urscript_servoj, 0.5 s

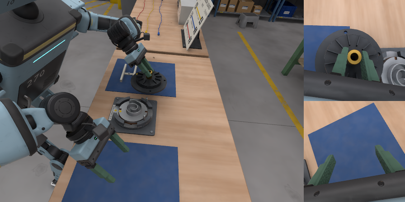R joints 146 60 -114 128 -119 69 77, 538 -265 132, 62 -2 -79, -3 -100 0, 82. L joints 97 45 -61 136 -136 102 73, 499 177 125, 66 -2 -75, -3 -100 0, 26. Torso joints 342. Camera 666 -481 606, -16 70 -70, 96 27 6
servoj([2.5535, 1.0398, -1.9851, 2.2346, -2.0788, 1.2005, 1.3439]) # right
rq_move(66) # right
servoj([1.6966, 0.7823, -1.0658, 2.3793, -2.3790, 1.7722, 1.2705]) # left
rq_move(195) # left
set_torso([0.342])

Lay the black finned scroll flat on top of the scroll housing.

servoj([2.5519, 1.0427, -1.9866, 2.2377, -2.0813, 1.1970, 1.3427]) # right
servoj([2.0136, 0.3729, -1.4330, 2.1747, -2.2733, 2.0308, 1.9135]) # left
rq_move(255) # left
set_torso([0.343])
